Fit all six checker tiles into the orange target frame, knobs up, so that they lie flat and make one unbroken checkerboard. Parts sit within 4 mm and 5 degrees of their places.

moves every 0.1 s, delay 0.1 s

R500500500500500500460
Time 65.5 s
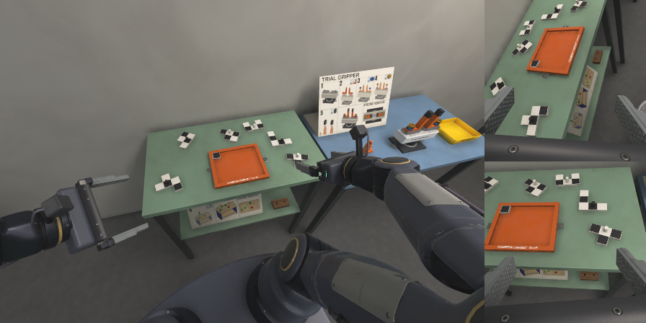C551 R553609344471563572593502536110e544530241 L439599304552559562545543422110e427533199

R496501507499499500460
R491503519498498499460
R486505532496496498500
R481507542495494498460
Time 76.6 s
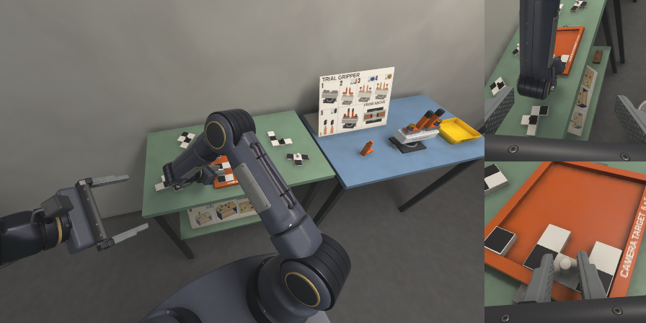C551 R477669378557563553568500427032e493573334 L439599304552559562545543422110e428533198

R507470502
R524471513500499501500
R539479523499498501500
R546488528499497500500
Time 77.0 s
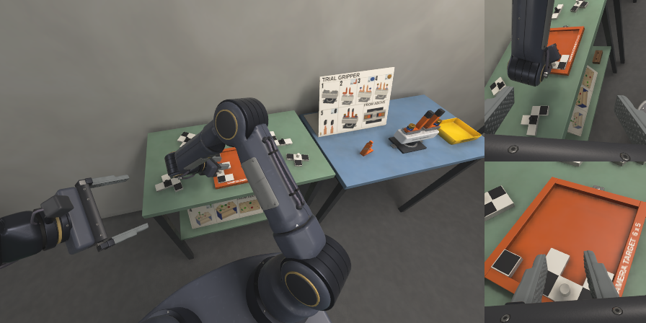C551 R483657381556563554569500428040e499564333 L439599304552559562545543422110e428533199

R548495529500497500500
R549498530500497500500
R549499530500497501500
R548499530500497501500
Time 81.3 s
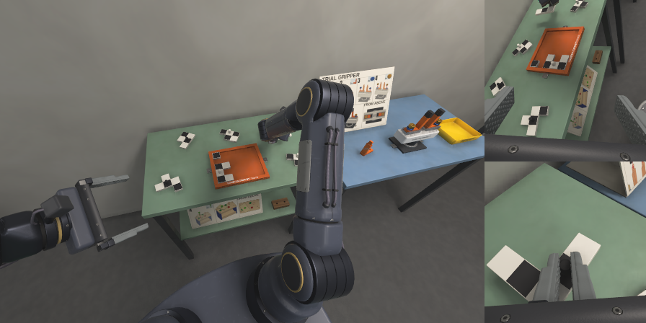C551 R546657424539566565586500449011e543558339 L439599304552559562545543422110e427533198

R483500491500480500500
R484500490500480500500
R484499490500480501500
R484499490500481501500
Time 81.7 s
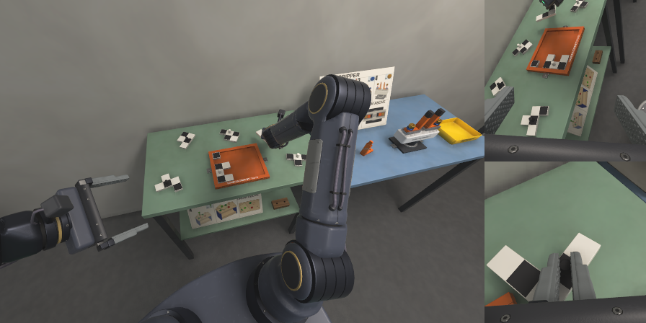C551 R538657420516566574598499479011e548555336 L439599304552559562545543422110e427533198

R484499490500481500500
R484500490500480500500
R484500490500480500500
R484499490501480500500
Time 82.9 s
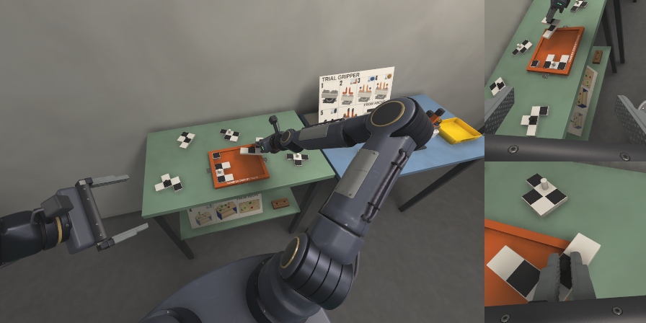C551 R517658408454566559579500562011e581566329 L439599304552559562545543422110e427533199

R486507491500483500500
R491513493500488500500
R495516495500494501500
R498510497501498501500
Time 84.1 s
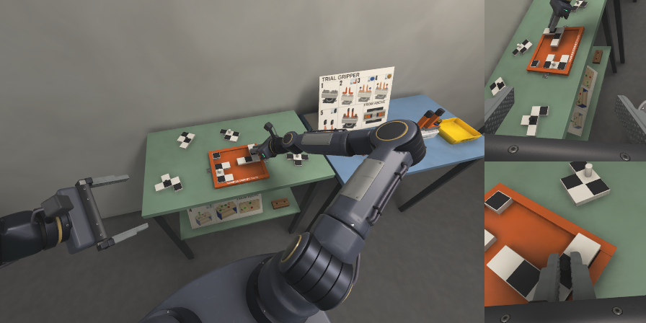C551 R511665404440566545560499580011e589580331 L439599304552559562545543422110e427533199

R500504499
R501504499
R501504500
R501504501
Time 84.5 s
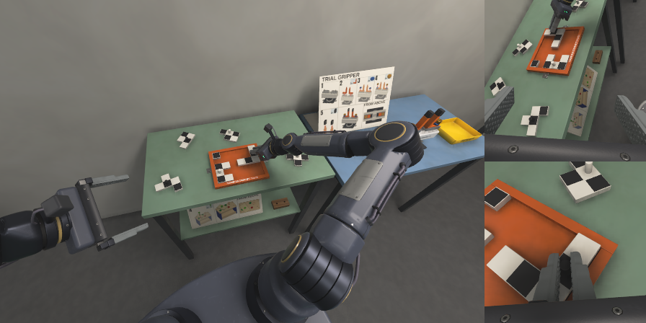C551 R511667404440566545560499580011e590582332 L439599304552559562545543422110e427533198

R501504500
R500503499
hold
hold
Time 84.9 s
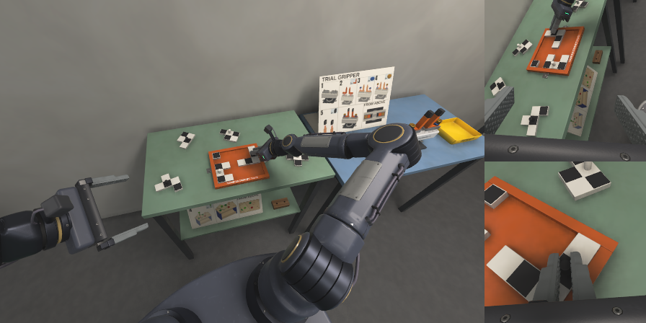C551 R511669404440566545560500580011e590584332 L439599304552559562545543422110e427533198

R500500499500500499514
hold
hold
hold
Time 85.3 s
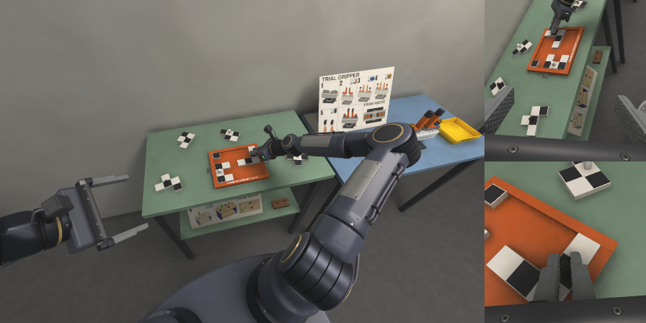C551 R511669404440566545560500580011e590583333 L439599304552559562545543422110e427533199

hold
hold
R501493498
R504483497
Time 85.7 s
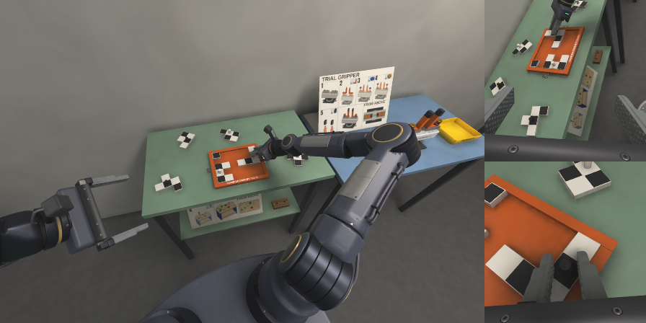C551 R511669404440566545560499580025e589583333 L439599304552559562545543422110e427533198

R513473495500502500515
R525470492500505500500
R537475492500508500500
R545484492500510500500e519487469
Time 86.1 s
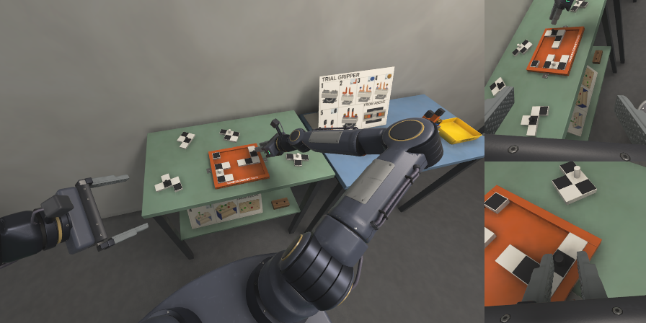C551 R519659402443566548564499577025e592575326 L439599304552559562545543422110e427533198

R550492493499511500500e521493469
R551496493499512500500
R552499493500512500500
R551499494500512500500
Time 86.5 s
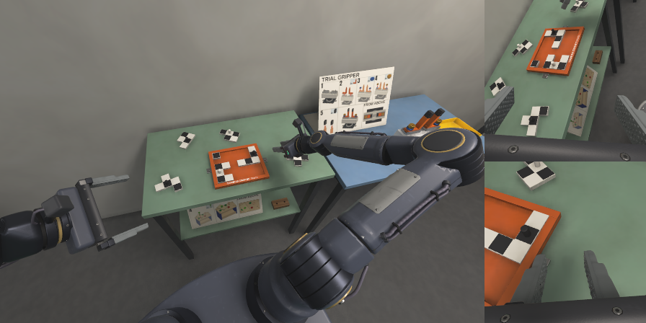C551 R538656400451567555575500567040e599570313 L439599304552559562545543422110e427533199

R550502495500512500500
R547505498500512500500
R535509501500509500500
R519511504499506499500
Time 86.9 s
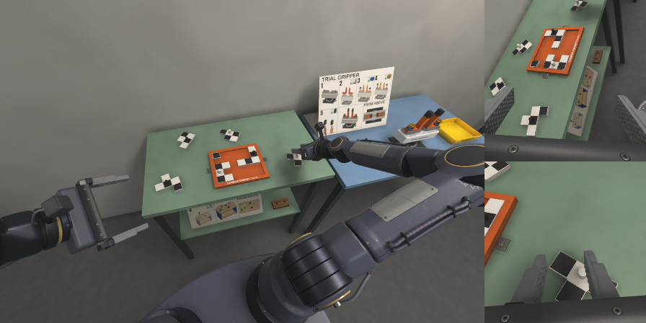C551 R561657399462567564586500551040e605570304 L439599304552559562545543422110e427533199

R507510504
R501505502500501500500
hold
hold
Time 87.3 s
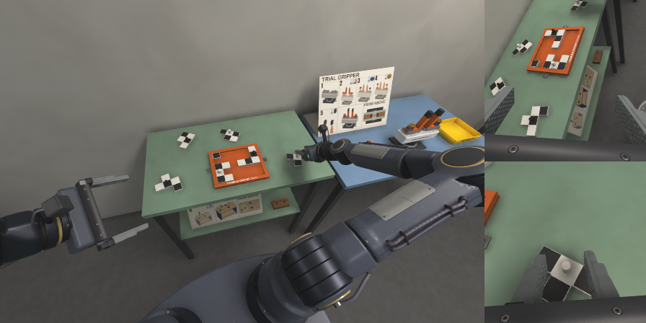C551 R564661400465568564588500548040e606573304 L439600304552559562545543422110e427533199

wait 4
R499498499
hold
hold
hold
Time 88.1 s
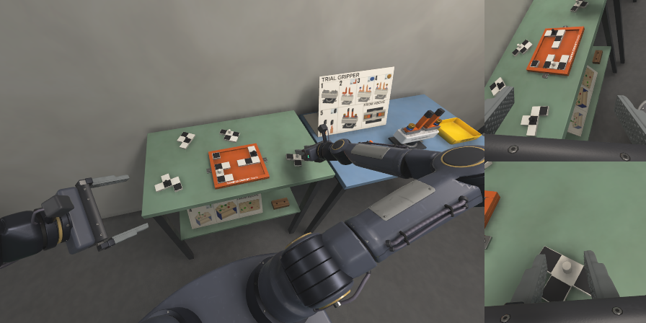C551 R564661400465568565588500548040e606572304 L439599304552559562545543422110e427533199

R498507502
R497514504
R497519505
R497519504500500500488
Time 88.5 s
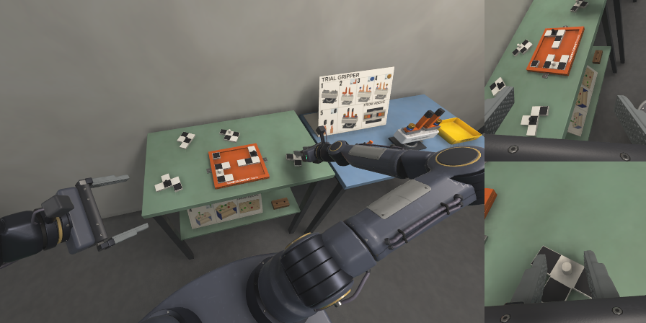C551 R563664401465568565588500548040e606575306 L439599304552559562545543422110e427533199

R498515503
R499510501
R499505500
hold
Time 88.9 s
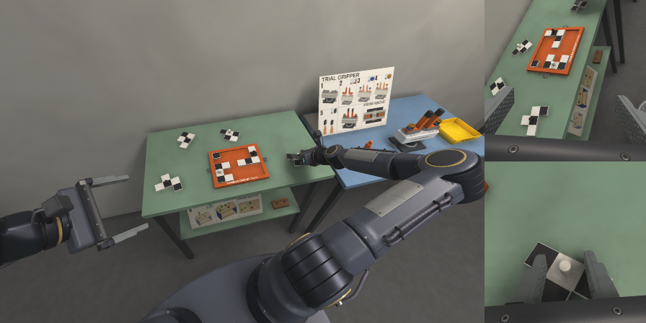C551 R563671403465568565588500548040e607580310 L439599304552559562545543422110e427533199

hold
hold
R500499499500500500467
hold
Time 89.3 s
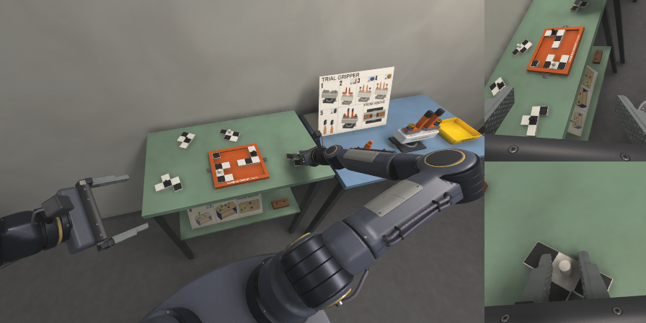C551 R563671403465568565588500548021e607581310 L439599304552559562545543422110e427533199

hold
hold
hold
R499487499
R497474498
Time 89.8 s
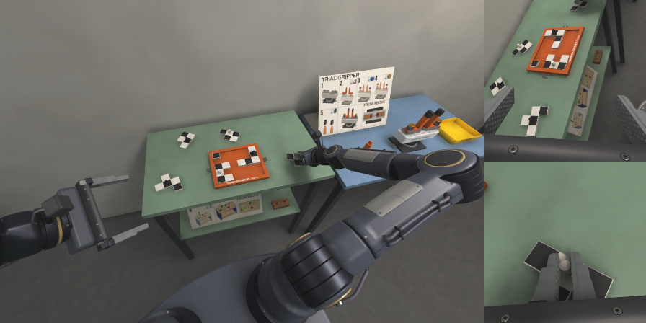C551 R563671403465568565588500548011e607581310 L439599304552559562545543422110e427533199

R485467495500498500500
R471468491500496500500
R458478488501495500500
R451490486501494500500
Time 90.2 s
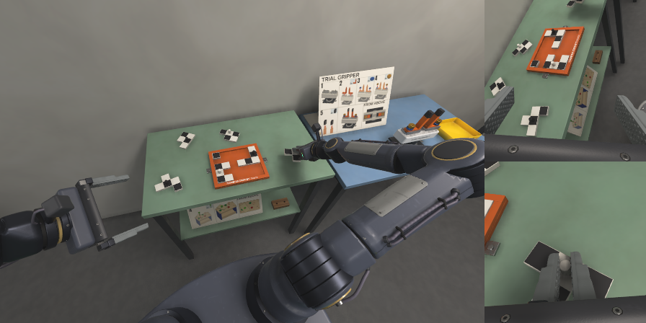C551 R556659401463568564587500550011e602570308 L439599304552559562545543422110e427533199

R448498485500493500500
R449500485499493500500
R449499485500493500500
R448499484500493500500
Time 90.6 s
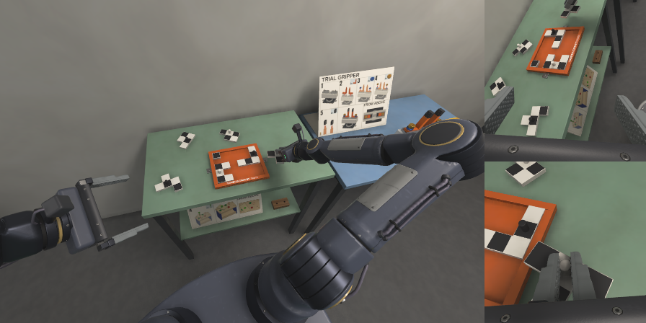C551 R536658395457568560581500558011e595564314 L439600304551559562545543422110e427533199

R448500484500493500500e471490522
R448500485500493500500e468490523
R449499485500494500500e468492521
R450501485500494500500e468495520
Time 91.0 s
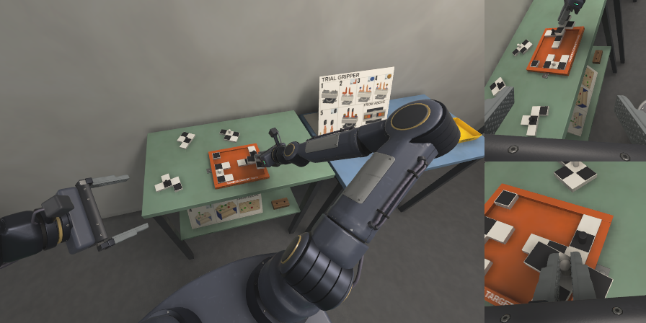C551 R513658389451568555575500566011e583560323 L439600304551559562545543422110e427533199

R453506485500494500500
R459510487500494500500
R475514491
R489514496
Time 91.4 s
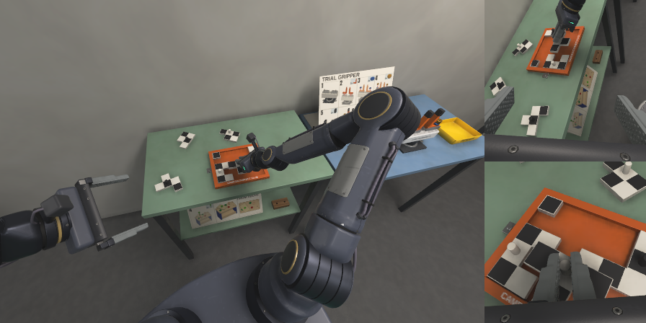C551 R494660383447568551569500572011e571560332 L439599304551559562545543422110e427533198

R497509498500499500500
hold
hold
hold
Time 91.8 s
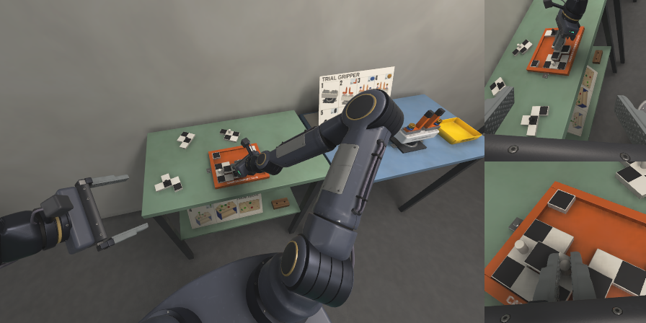C551 R491665382446568550568500573011e569564336 L439599304552559562545543422110e427533198

hold
hold
R501499499
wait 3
R500501500
R500502500
R501503499
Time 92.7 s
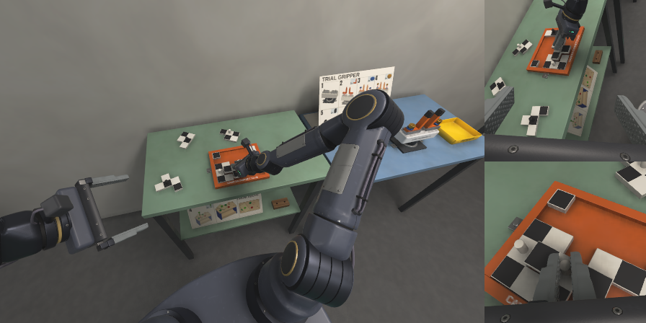C551 R491665382446568550568500574011e569564336 L439599304552559562545543422110e427533198

R501503499
R500504499
R500504499
R499505499
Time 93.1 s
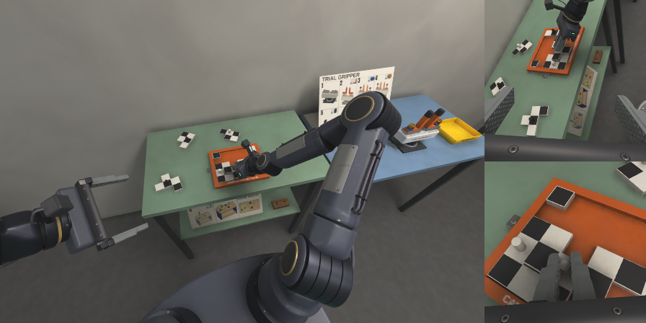C551 R491667382446568550568500573011e569566337 L439599304552559562545543422110e427533198

R499505498
R499504498
R500502499
hold
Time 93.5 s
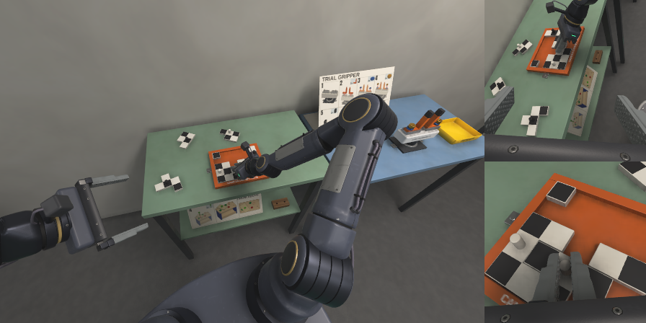C551 R490669382446568550568500573011e569568339 L439599304552559562545543422110e427533198

hold
R501501499500500500514
hold
hold
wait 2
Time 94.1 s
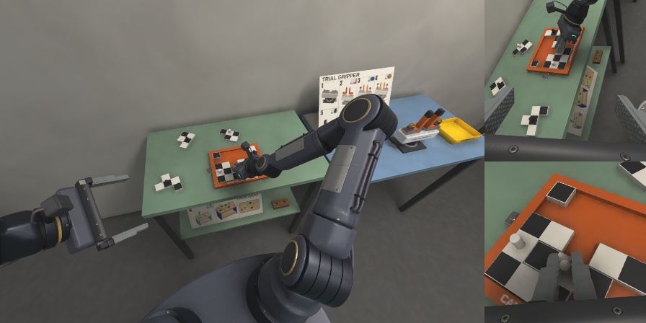C551 R491669382446568550568500573020e569568339 L439599304552559562545543422110e427533199

hold
R500492498
R502479496
R493470491501500500515
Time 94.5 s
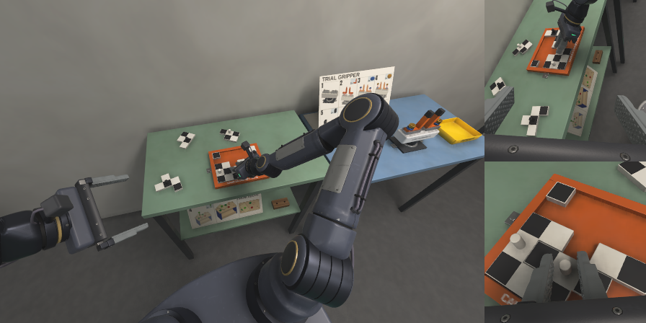C551 R491667382446568550568500574025e569568338 L439599304552559562545543422110e427533198

R476469486
R459477483
R450487483500501500500
R447495483e447492508
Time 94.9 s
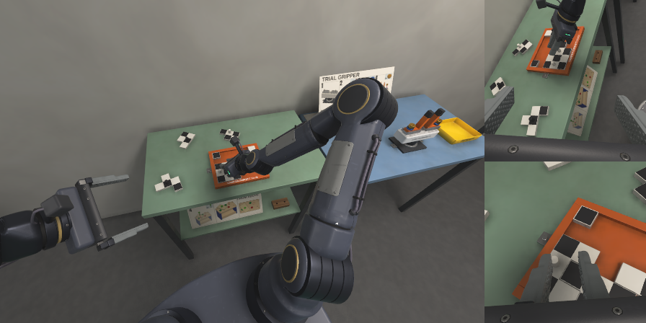C551 R479656376446567550568500573035e560556334 L439599304552559562545543422110e427533199

R447498483e447497508
R446498483501500501500e448500505
R446498483e449502502
R446499483
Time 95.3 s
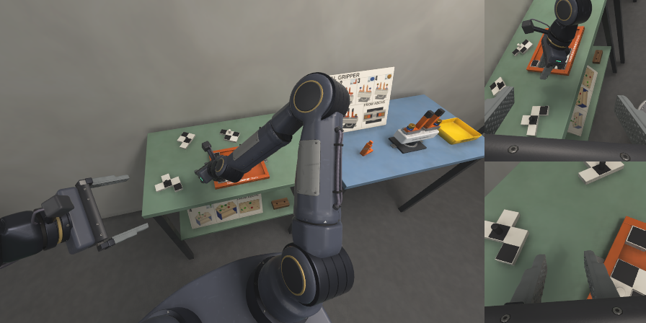C551 R459656370446567551568500573040e538555337 L439600304552559562545543422110e428533199

R447500484
R448502486
R451505489
R459509493
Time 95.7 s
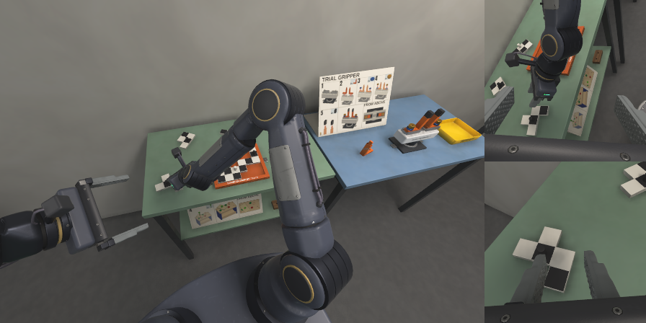C551 R433657363446567551568500573040e517557336 L439599304552559562545543422110e428533199

R472511498501500501500
R486509501
R496504501
R500500500500500500500
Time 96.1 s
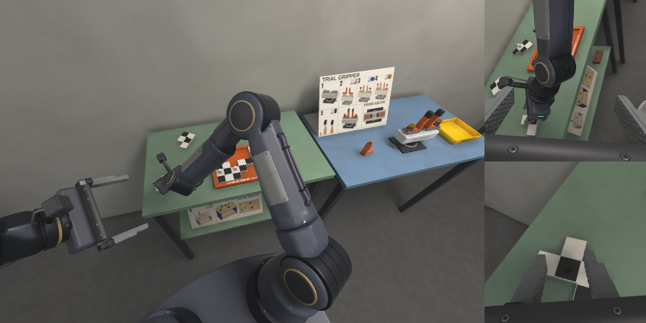C551 R423661362446566552569500573040e506563335 L439600304552559562545543422110e428533198

hold
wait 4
R502499500
hold
hold
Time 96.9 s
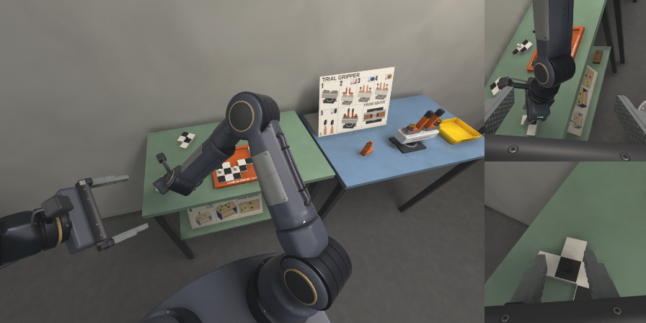C551 R423661363446566552569500573040e506563335 L439599304552559562545543422110e428533199

hold
R499506502
R497513504
R496518505
